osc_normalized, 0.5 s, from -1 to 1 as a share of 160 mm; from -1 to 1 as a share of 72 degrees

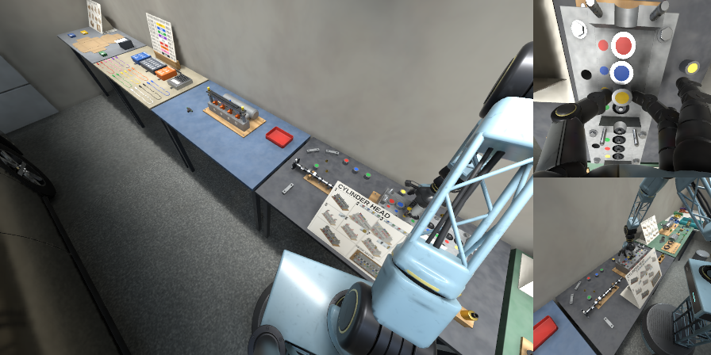R 606 -263 123, 0 0 -100, 93 -36 0, 29, tips 0 -28 176, 30 97 176, 0 24 178, -30 94 176. Base. Camera 7 229 938, 54 20 -82, 35 -94 0

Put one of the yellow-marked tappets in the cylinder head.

[-0.003, 0.003, -0.036, 0.000, 0.000, 0.000, 0.60, 0.000, -0.066, 0.016, 0.000, 0.000, 0.000, 0.000, 0.099, 0.024, 0.000, 0.000, 0.000, 0.000, 0.000, 0.000]
